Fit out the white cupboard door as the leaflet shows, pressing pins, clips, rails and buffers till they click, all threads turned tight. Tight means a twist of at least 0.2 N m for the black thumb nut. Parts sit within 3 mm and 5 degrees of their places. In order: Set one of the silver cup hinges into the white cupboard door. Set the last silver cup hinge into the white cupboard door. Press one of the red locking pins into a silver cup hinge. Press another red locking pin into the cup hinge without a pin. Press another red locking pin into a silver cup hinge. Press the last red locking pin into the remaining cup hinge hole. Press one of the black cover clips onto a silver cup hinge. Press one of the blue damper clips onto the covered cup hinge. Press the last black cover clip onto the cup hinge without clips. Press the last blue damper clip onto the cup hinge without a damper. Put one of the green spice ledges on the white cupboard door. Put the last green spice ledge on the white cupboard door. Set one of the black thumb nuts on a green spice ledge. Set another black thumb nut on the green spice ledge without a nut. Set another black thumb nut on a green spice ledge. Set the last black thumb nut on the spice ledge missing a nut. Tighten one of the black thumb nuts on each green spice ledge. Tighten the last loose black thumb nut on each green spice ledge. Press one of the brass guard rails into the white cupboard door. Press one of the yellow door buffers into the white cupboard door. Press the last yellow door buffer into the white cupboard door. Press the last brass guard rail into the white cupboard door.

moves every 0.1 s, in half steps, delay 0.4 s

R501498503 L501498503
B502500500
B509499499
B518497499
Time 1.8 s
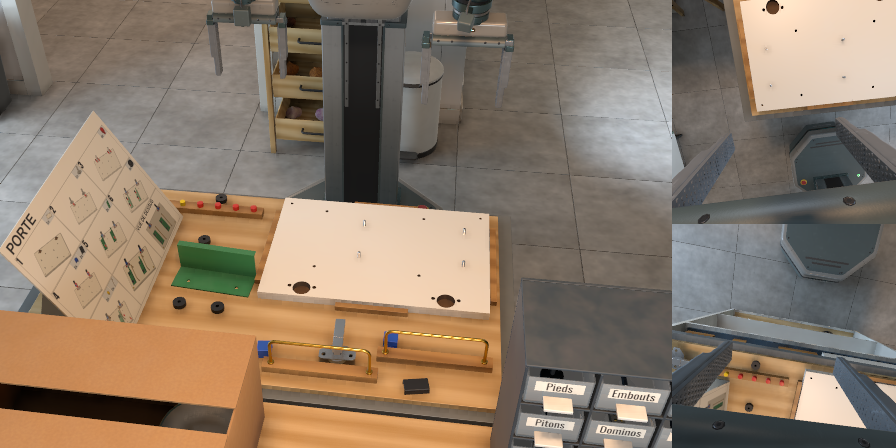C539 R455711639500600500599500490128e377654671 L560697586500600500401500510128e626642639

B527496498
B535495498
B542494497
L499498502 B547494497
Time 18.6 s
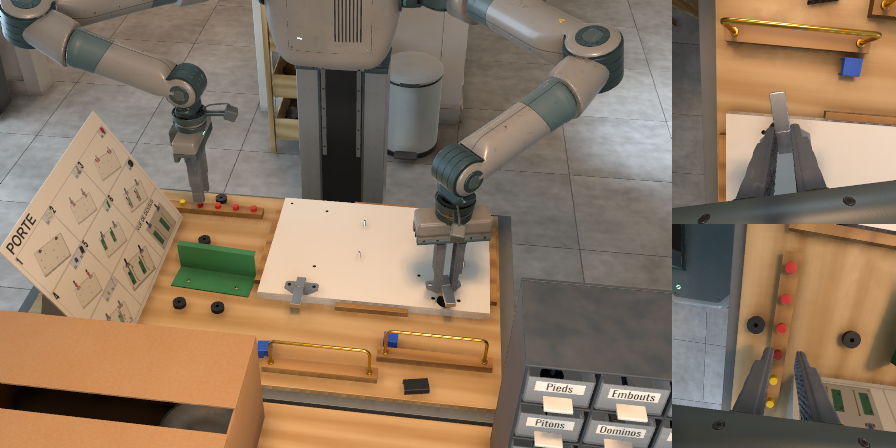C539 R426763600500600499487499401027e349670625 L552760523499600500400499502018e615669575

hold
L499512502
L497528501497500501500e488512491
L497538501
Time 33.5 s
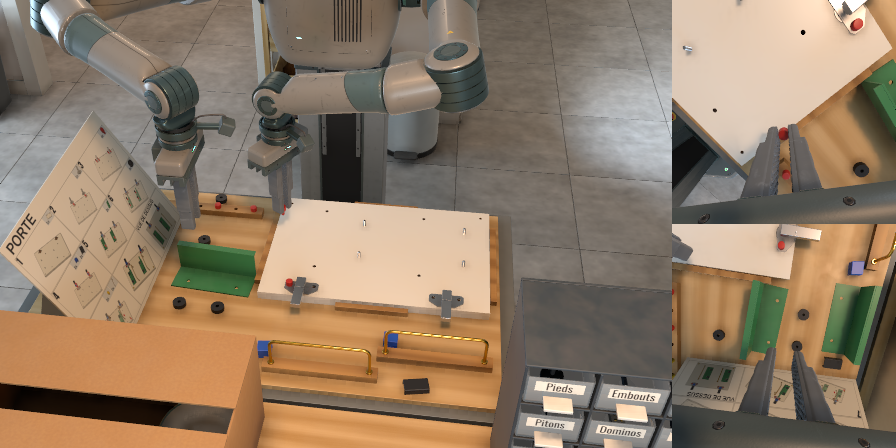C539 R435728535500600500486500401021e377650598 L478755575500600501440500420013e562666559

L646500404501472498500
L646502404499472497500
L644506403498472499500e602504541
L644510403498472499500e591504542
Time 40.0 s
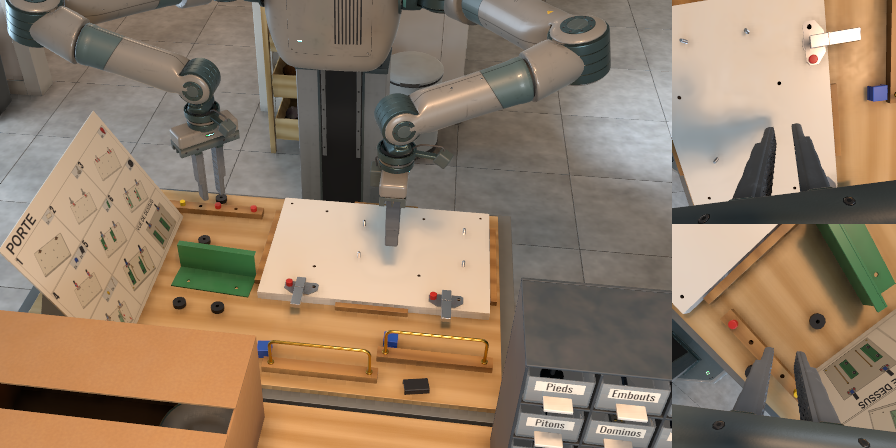C539 R435758594499600499413499451027e357665614 L527748545500600500487500401022e606661571

R501502504500502500500
hold
R501498503 L501498503
hold
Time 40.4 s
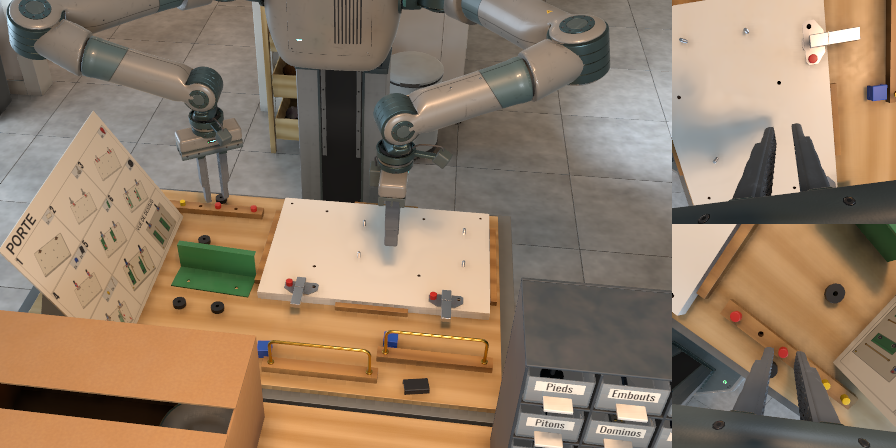C539 R435764599500600501407500462027e357670615 L526748545500600500487500401022e606661571

hold
R500498500
R500500500
hold
L501498503
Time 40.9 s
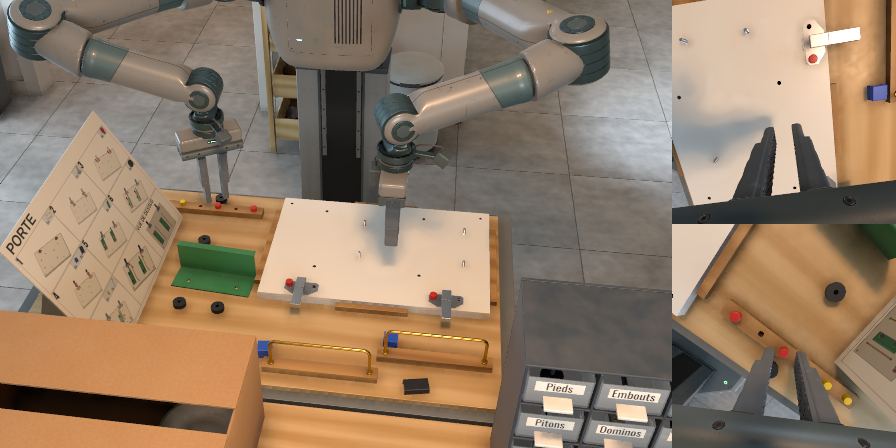C539 R435764599500600501407500462027e357670615 L527748545500600500487500401022e606661571

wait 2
R501510503
R501520503
R501530504
R501530504498500499500
R501522503
R501510503
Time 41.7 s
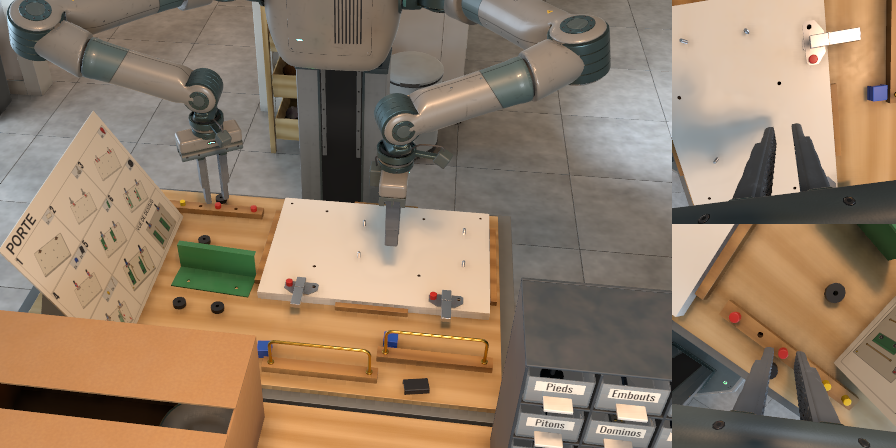C539 R435765599500600500407500462027e357671614 L527747545500600500487500401022e606661571

hold
hold
hold
hold
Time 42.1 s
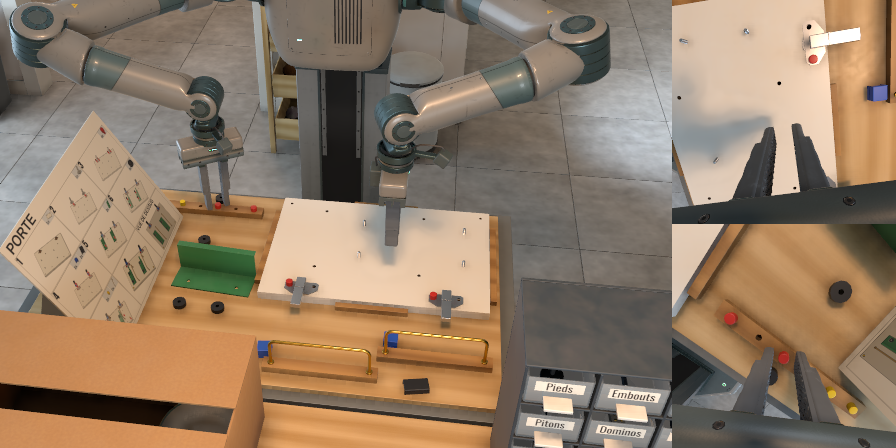C539 R435770599500600500407500462027e357674614 L527748545500600500487500401022e606661571

R501498503500500500473
hold
hold
hold
R499488502 L503498516
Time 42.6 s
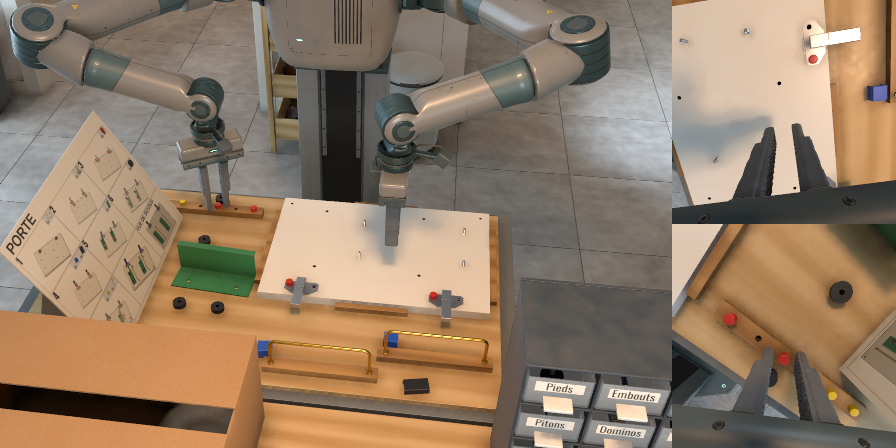C539 R435770599500600500407500462013e357674614 L527747545500600500487500401022e606661571

R500470500 L508498543e511496506
R506454496500496500500 L513498581e525494513
R516448485500486500500 L516498619e532492518
R533452467500474500500 L519498645e531494520
R552456440499464502500e555460443 L521500659e530498517
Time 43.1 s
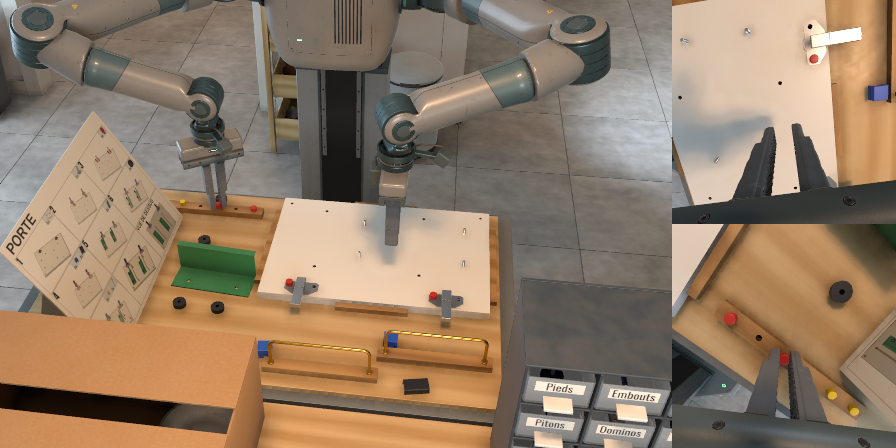C539 R435769599500600500407500462012e356673615 L527748547500600500487500401022e607660571

R571460417500458500500e576462426 L522500649e522502515
R588462398500454500500e593464415 L519498624e512504509
R599468387500452500500e604474414 L513498586e509504503
R605472381498450499500e611482417 L507498550
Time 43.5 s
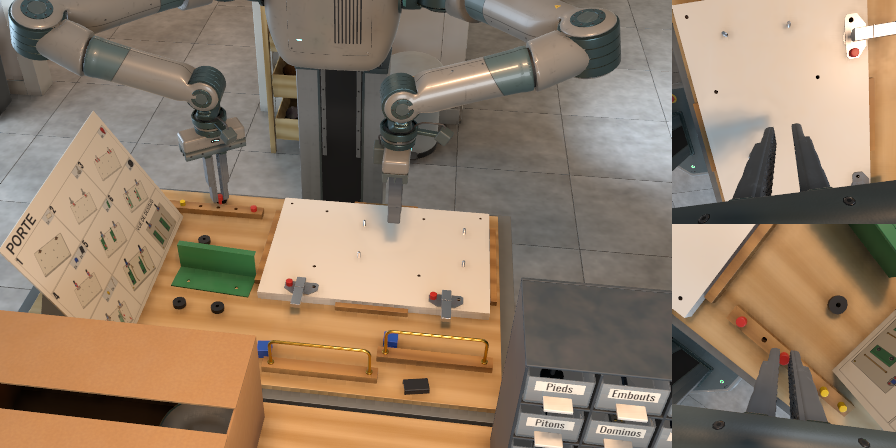C539 R439761595500600500412500452012e360667611 L530748568500600499487499401022e612659574

R605478381498450499500
R605482381498452499500
R605488381498452499500
R605492381498450499500
